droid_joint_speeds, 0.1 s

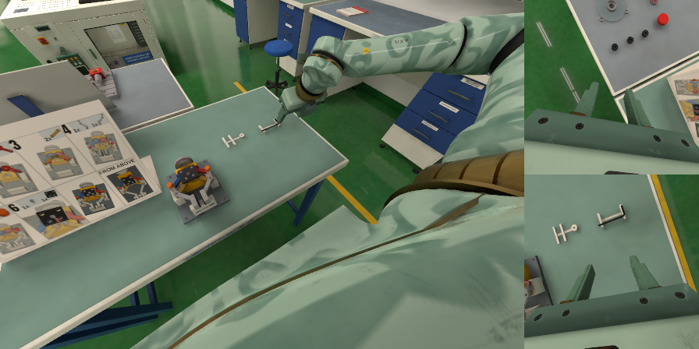R joints 124 74 -126 125 -133 76 42, 463 -351 176, 44 -4 -90, -11 -99 -1, 60. L joints 106 119 -89 126 -143 103 26, 278 596 231, 29 36 -89, 79 -61 1, 44. Torso joints 355. Base. Camera 119 -38 529, 47 -29 -83, -52 -85 0

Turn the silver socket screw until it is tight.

[0.00, 0.09, 0.00, 0.03, -0.08, 0.00, -0.07, 0.46, 0.00, 0.01, 0.00, 0.01, 0.00, 0.00, 0.00, 0.60, 0.000, 0.000, 0.000, 0.00]
